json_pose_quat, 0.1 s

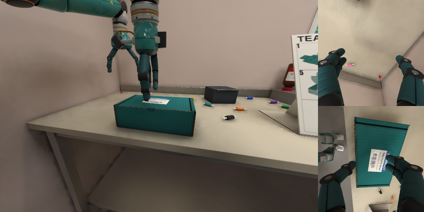R 457 171 112, 12 3 -99, 95 29 13, 70, tips 0 -44 146, 12 43 147, -12 42 147. L 635 395 166, 5 4 -100, -51 86 1, 119, tips 0 69 146, 12 -68 147, -12 -68 147. Base. Head 22 19. Camera 191 35 162, 88 35 -32, 37 -93 0
{"right": {"position": [0.457, 0.171, 0.112], "rotation": [0.041, 0.594, 0.802, 0.049], "gripper": 0.070, "thumb": [0.000, -0.044, 0.146], "index": [0.012, 0.043, 0.147], "middle": [-0.012, 0.042, 0.147]}, "left": {"position": [0.635, 0.395, 0.166], "rotation": [0.029, -0.265, 0.964, 0.011], "gripper": 0.119, "thumb": [0.000, 0.069, 0.146], "index": [0.012, -0.068, 0.147], "middle": [-0.012, -0.068, 0.147]}, "base": [0.000, 0.000, 0.000], "head": [0.382, 0.325]}

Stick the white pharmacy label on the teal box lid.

{"right": {"position": [0.462, 0.178, 0.111], "rotation": [0.033, 0.533, 0.845, 0.042], "gripper": 0.051, "thumb": [0.000, -0.034, 0.146], "index": [0.012, 0.032, 0.147], "middle": [-0.012, 0.032, 0.146]}, "left": {"position": [0.635, 0.395, 0.167], "index": [0.012, -0.068, 0.146]}, "head": [0.379, 0.325]}
